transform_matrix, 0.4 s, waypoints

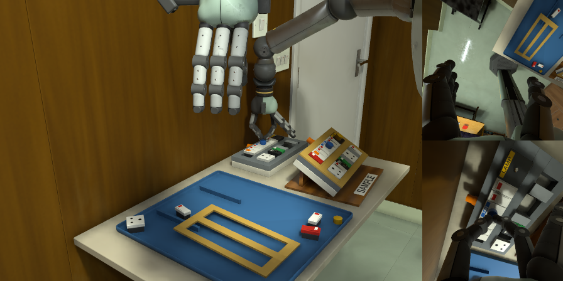R 501 -590 83, 0 0 -100, -99 -12 0, 0, tips 0 -8 145, 23 103 129, 0 7 147, -23 103 129. L 418 245 457, 0 0 -100, 0 -100 0, 126, tips 0 76 145, 23 -74 147, 0 -74 147, -23 -74 147. Base. Camera 279 813 598, 27 -90 -35, -96 -28 -2
right matrix: 0.124 -0.992 -0.003 0.501 -0.992 -0.124 0.001 -0.590 -0.001 0.003 -1.000 0.083; gripper: 0.000; thumb: 0.000 -0.008 0.145; index: 0.023 0.103 0.129; middle: 0.000 0.007 0.147; ring: -0.023 0.103 0.129
left matrix: 1.000 0.001 -0.001 0.418 0.001 -1.000 0.001 0.245 -0.001 -0.001 -1.000 0.457; gripper: 0.126; thumb: 0.000 0.076 0.145; index: 0.023 -0.074 0.147; middle: 0.000 -0.074 0.147; ring: -0.023 -0.074 0.147
base: 0.000 0.000 0.000

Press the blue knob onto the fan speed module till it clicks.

right matrix: 0.122 -0.992 -0.005 0.501 -0.992 -0.122 0.002 -0.588 -0.002 0.005 -1.000 0.067; thumb: 0.000 0.000 0.141; index: 0.023 0.095 0.136; middle: 0.000 -0.007 0.140; ring: -0.023 0.095 0.136
left matrix: 1.000 0.001 -0.001 0.417 0.001 -1.000 0.000 0.248 -0.001 0.000 -1.000 0.457
base: 0.000 0.000 0.001
